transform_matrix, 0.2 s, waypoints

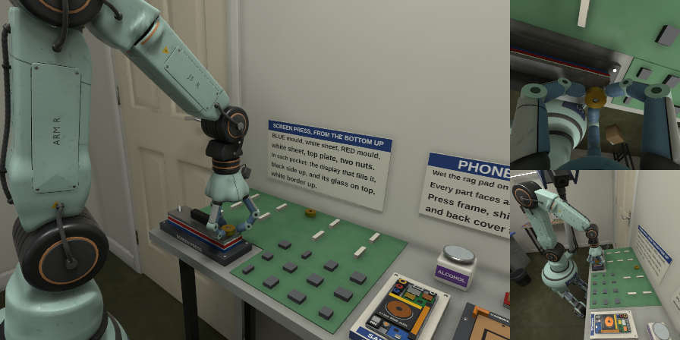R 265 121 42, 0 0 -100, 32 -95 0, 33, tips 0 -24 132, 21 13 132, -23 10 133. Base. Camera 147 -530 422, 25 91 -33, 96 -27 0
matrix: 0.947 0.321 0.003 0.265 0.321 -0.947 0.000 0.121 0.003 0.001 -1.000 0.042; gripper: 0.033; thumb: 0.000 -0.024 0.132; index: 0.021 0.013 0.132; middle: -0.023 0.010 0.133
base: 0.000 0.000 0.000

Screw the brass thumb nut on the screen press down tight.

matrix: 0.279 0.960 0.002 0.265 0.960 -0.279 0.003 0.120 0.003 0.001 -1.000 0.042; gripper: 0.034; index: 0.021 0.013 0.133; middle: -0.022 0.012 0.133
base: 0.000 -0.001 0.000
